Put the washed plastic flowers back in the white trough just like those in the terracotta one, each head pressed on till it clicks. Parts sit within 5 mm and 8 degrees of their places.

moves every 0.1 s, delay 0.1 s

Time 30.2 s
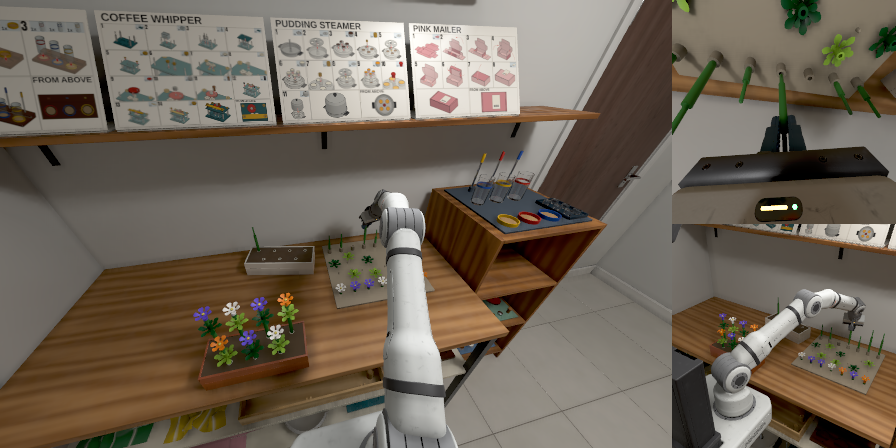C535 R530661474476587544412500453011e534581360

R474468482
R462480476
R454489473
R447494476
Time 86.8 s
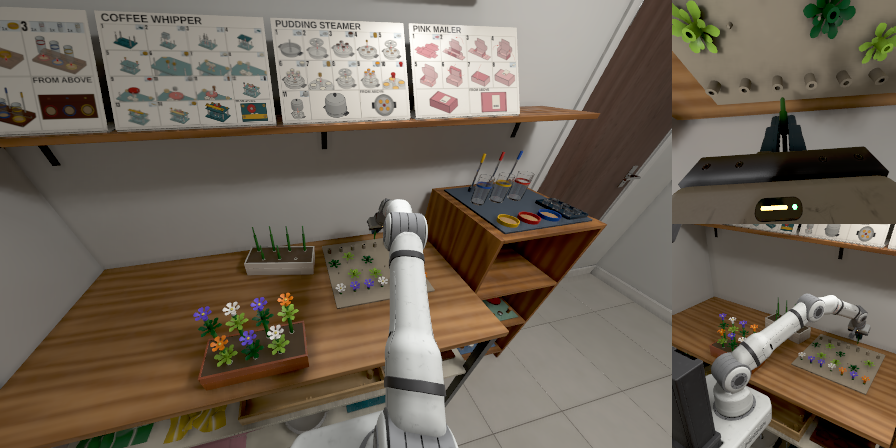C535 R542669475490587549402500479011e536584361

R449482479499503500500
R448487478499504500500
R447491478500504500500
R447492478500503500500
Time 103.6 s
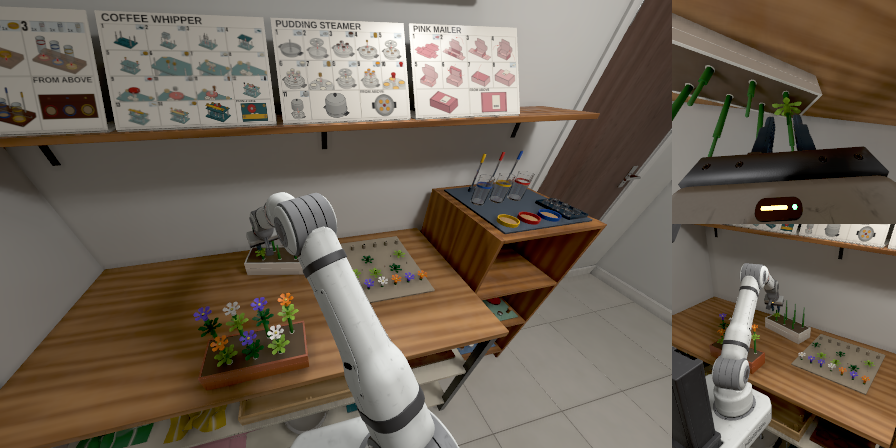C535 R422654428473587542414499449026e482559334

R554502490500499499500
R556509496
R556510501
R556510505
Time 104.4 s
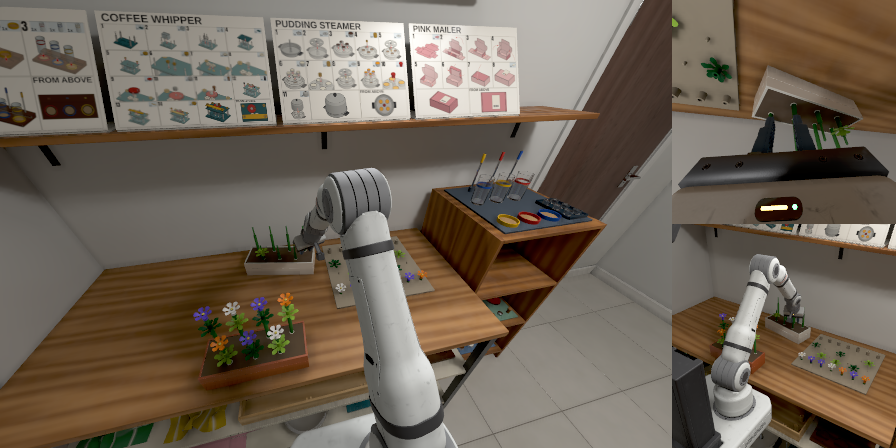C535 R467657425473587542415499447026e504547332

R554511513
R554511514
R554511516
R554511516500499500500
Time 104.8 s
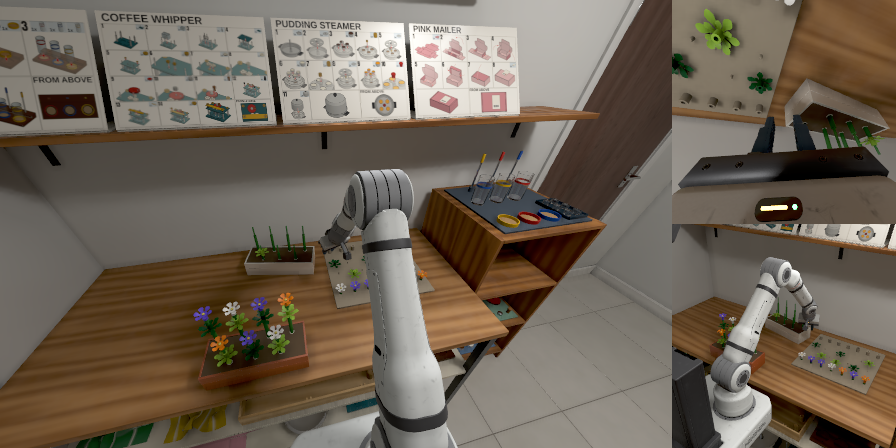C535 R490662431473587542415500447026e515549337

R553511516
R553512517
R552513518500500499500
R550517518
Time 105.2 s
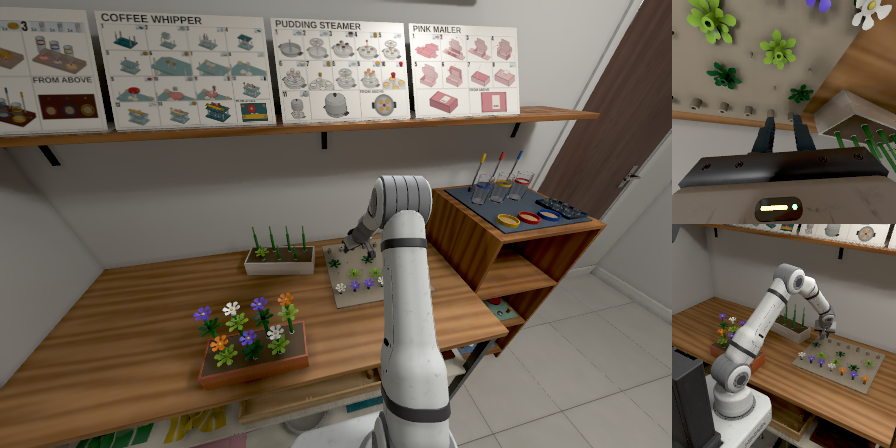C535 R512667438472587542416499446026e526555343

R546522518
R536527517500500500500
R524528515
R511522510
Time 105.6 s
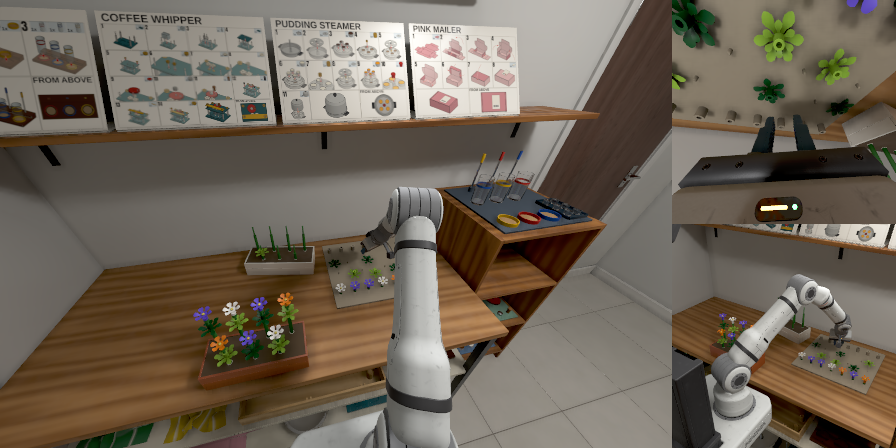C535 R531675445473587541416500445026e536565350

R504514505
R500507502
R499504500
hold
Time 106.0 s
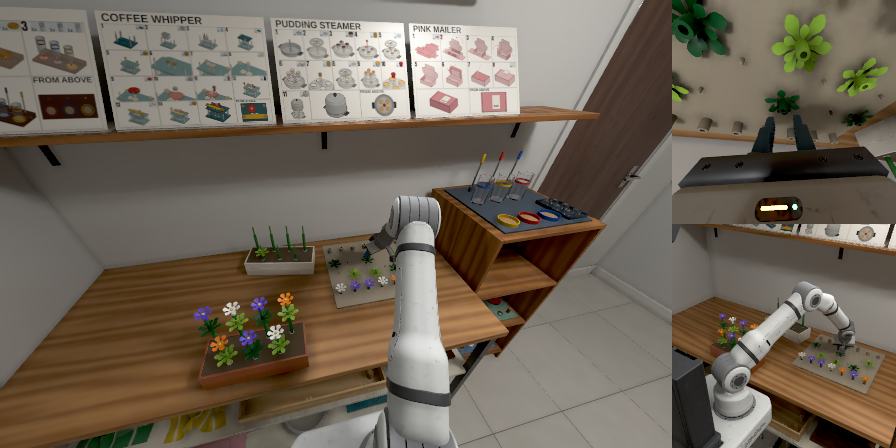C535 R534682448473587541416500445026e538571354

hold
hold
R499503502
R498507504
R497512504
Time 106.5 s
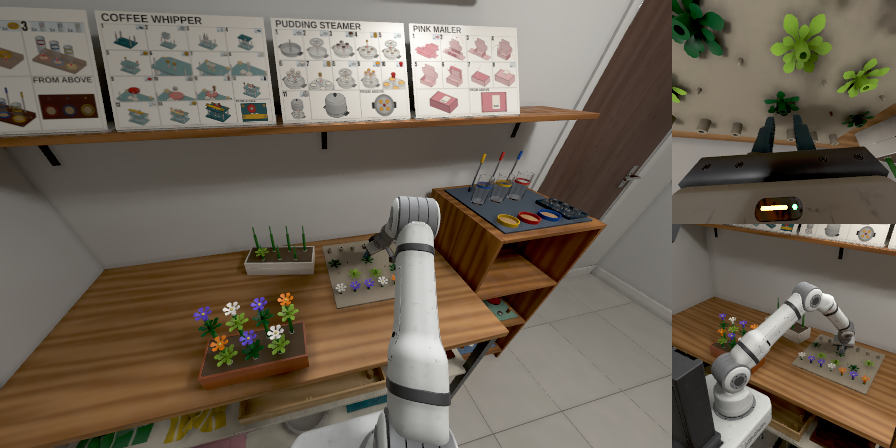C535 R533683448473587542416500445026e538571354

R498513503
R499511501
R500508500
hold
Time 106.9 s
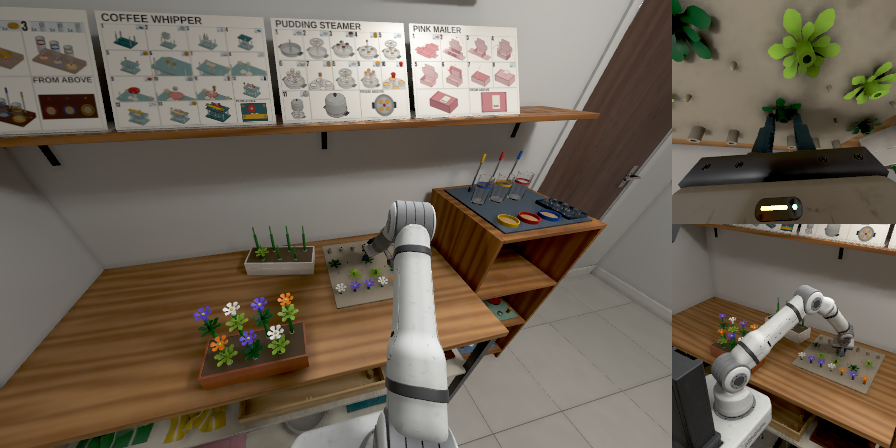C535 R532688450473587541416500445026e537575356

hold
hold
R500501500500500500474
hold
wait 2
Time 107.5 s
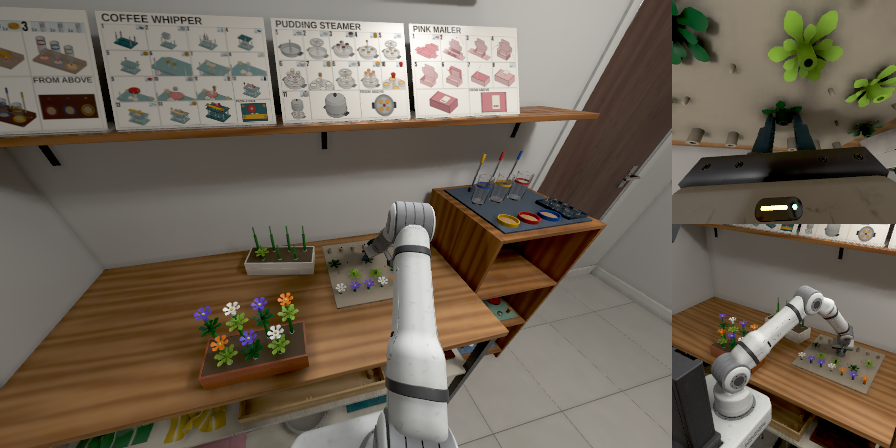C535 R532689450473587542416500445026e537576357

hold
hold
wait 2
R500493500
R499485499
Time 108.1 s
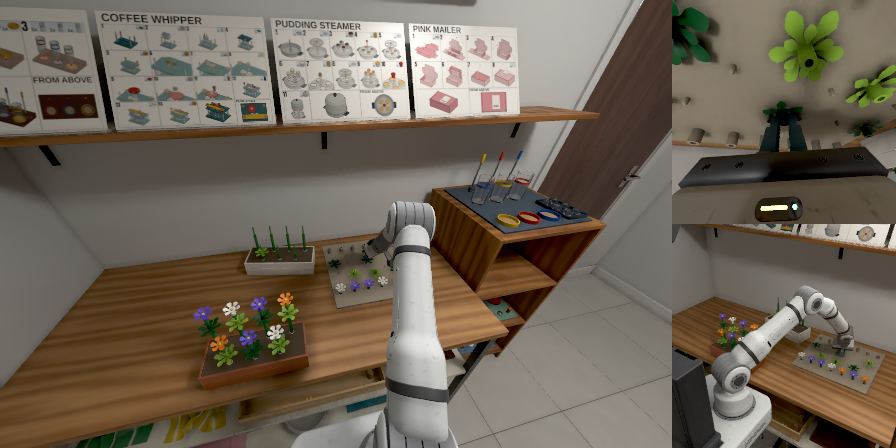C535 R532689450473587542416500445012e537576357

R495471497
R490462493
R478463486
R467470480500500500500
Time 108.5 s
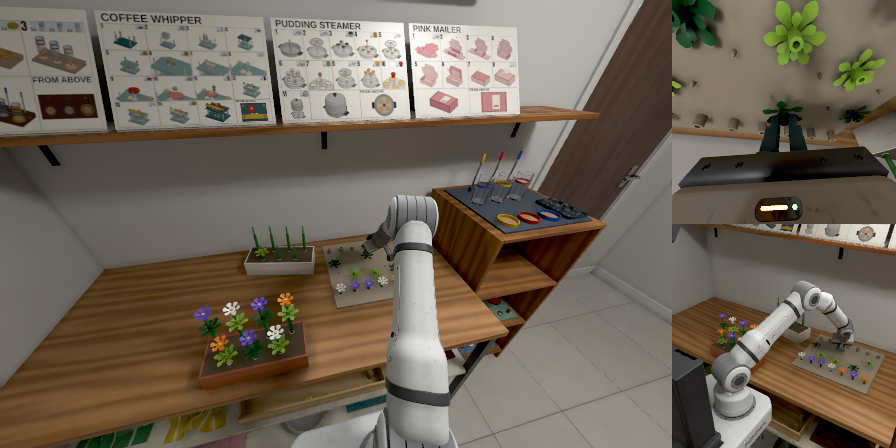C535 R530679448473587542416500445012e536569353

R458477479500501500500
R454481481
R451482485
R449482488500501500500
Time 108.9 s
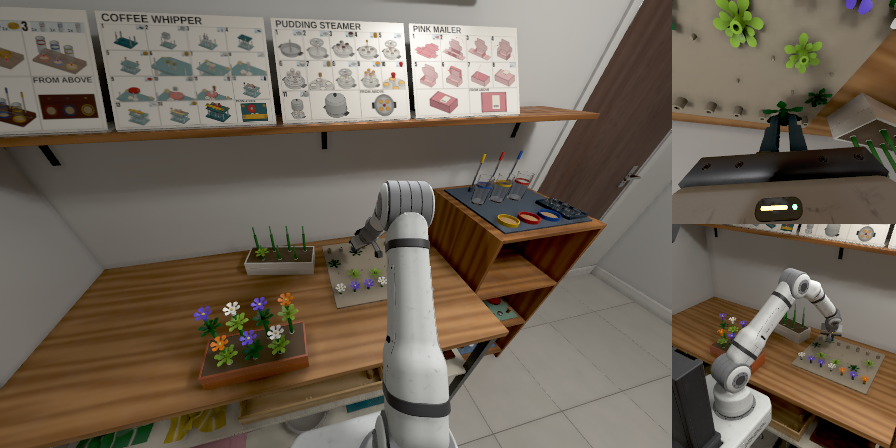C535 R514668440474587542416500446012e527557345

R449482491
R449482494500501500500
R449482496
R448481497500501500500
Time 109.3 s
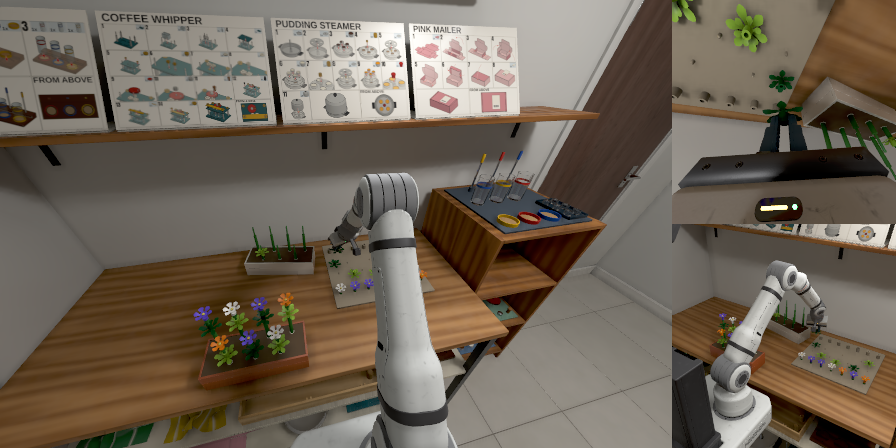C535 R493661436474587543415501448012e516552339

R448481498
R449481499500501500500
R449482501
R449482501500501501500
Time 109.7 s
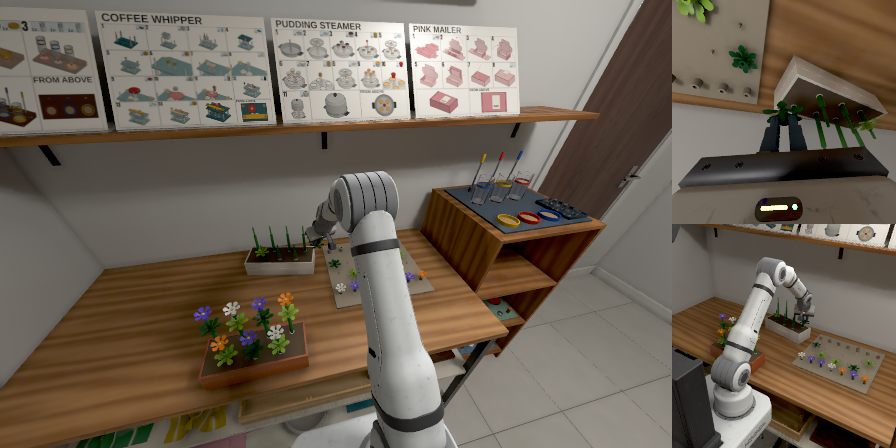C535 R472653436475587543414501449012e506550336

R448483501500501501500
R448484501500501500500
R448489502501501500500
R450495502
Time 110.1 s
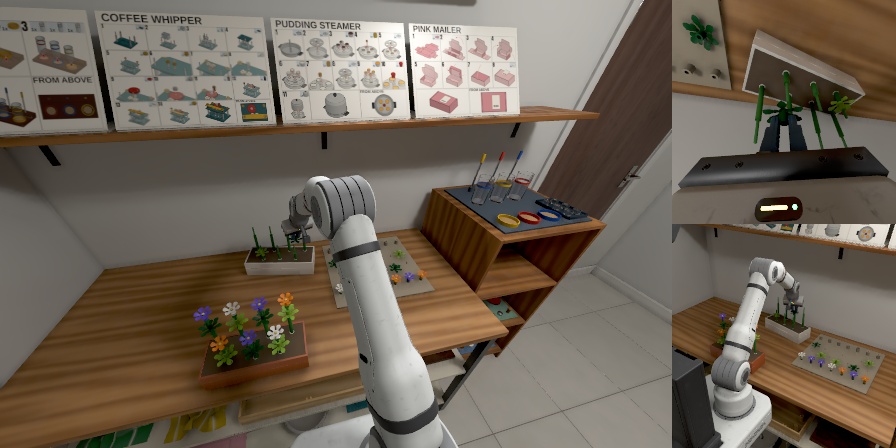C535 R450646436476587543414501450012e496552335

R460506501
R471514501500500500500
R485515501
R495511500
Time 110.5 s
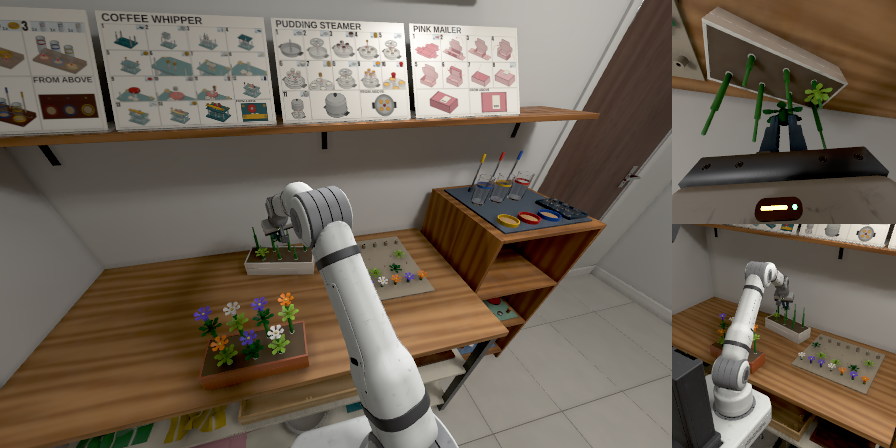C535 R433648437476587544413501451012e487559336

R500505500
R501503500
R500502500
hold
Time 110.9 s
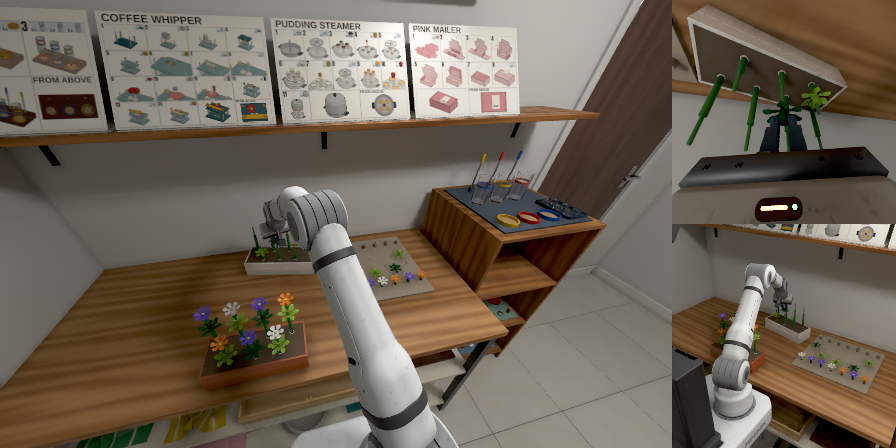C535 R431651437476587544413501450012e486560337

hold
R500500500
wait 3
R500501500
R501503500
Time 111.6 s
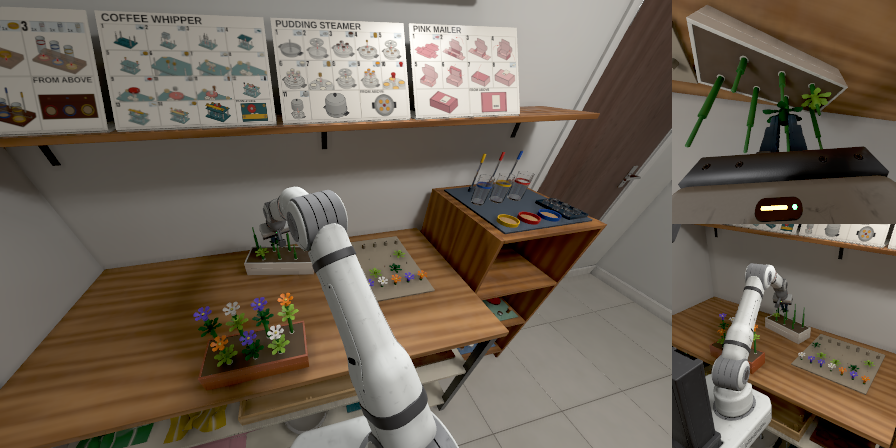C535 R431652437476587544413501450012e486561338

R501505500500500501500
R500505500
R500505500
R500505500
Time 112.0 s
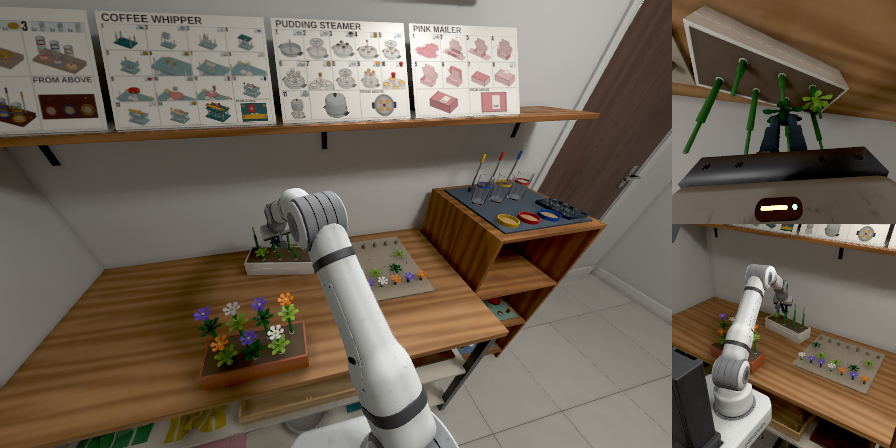C535 R432654437476587544413501450012e486561338

R500504500
R500503500
hold
hold
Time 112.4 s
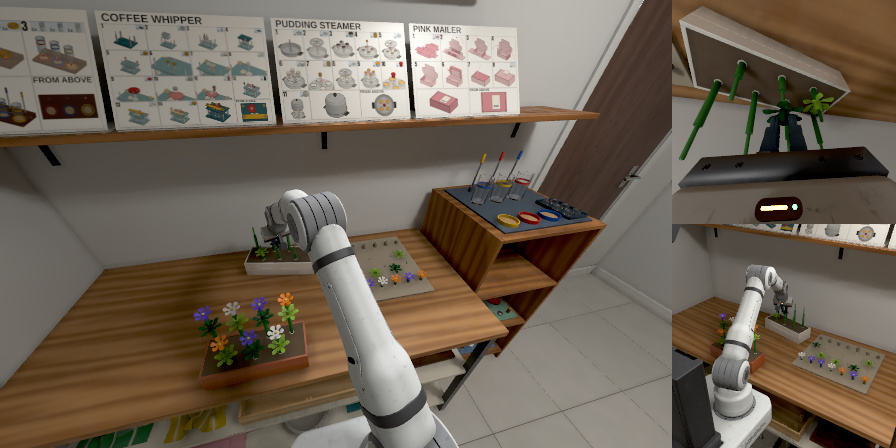C535 R432655437476587544413500450012e486562339

hold
R500504500
R500508500
R500513500
R500516500
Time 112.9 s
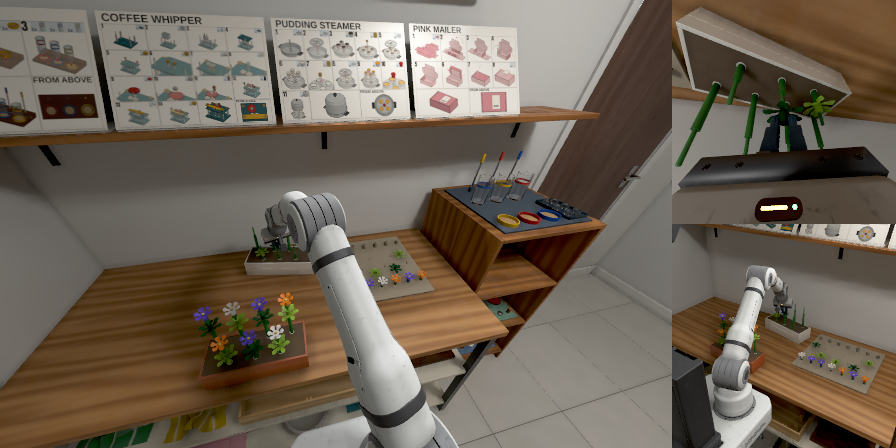C535 R432658437476587544413500451012e485563339

R500518500
R500516500
R501512499
R500507499500500500514
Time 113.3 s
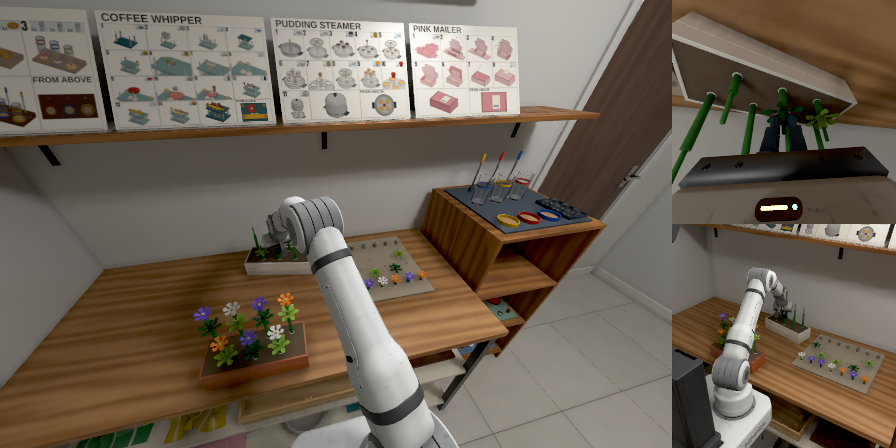C535 R432665437476587544413501451012e484566341

R500503500
hold
hold
hold
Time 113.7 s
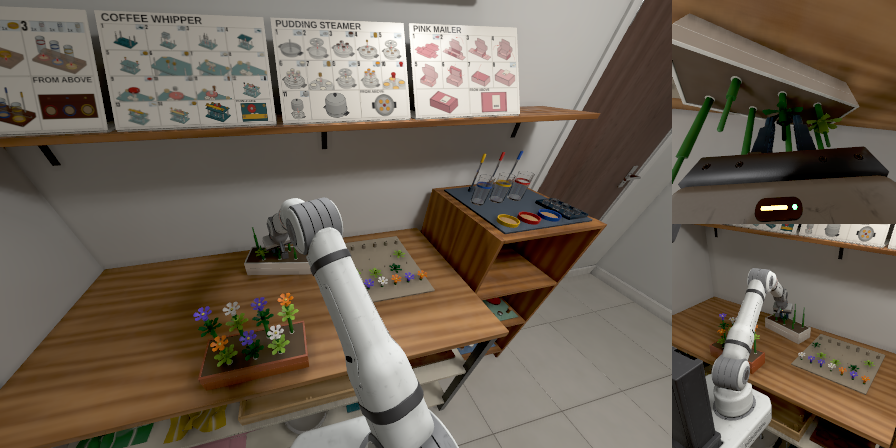C535 R432666437476587544413501451026e484567342

hold
R503494495
R506486490
R512474481
R519468474500499500500
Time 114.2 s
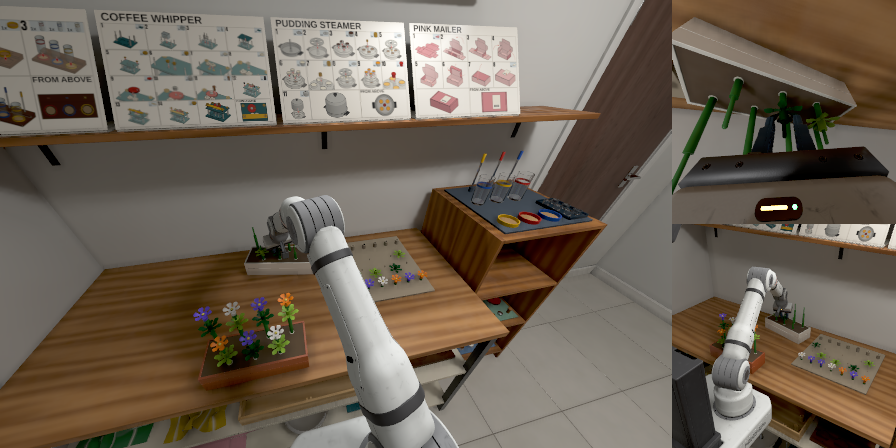C535 R433663435476587544413501451026e485564340

R528470470500497500500
R537479470499496500500
R544494474499496500500
R550506480500496500500
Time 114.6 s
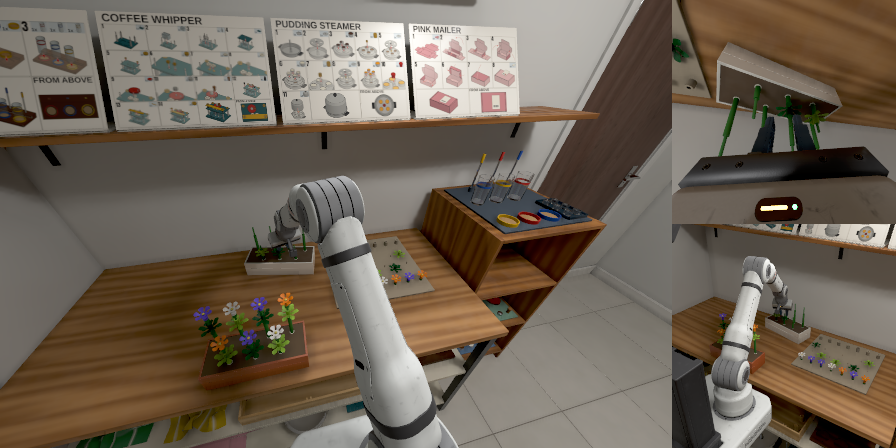C535 R444652424474586543415500448026e494549330

R554514486500495500500
R556515492499494500500
R556515497499494499500
R555515500500494499500
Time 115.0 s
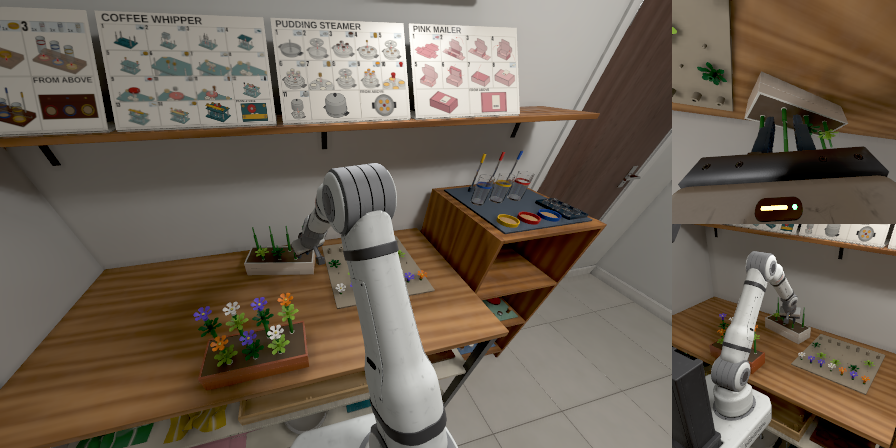C535 R465656418471586541419500442026e505544327

R555516503500494499500
R556517505500494500500
R555517508500494500500
R554518508500495499500
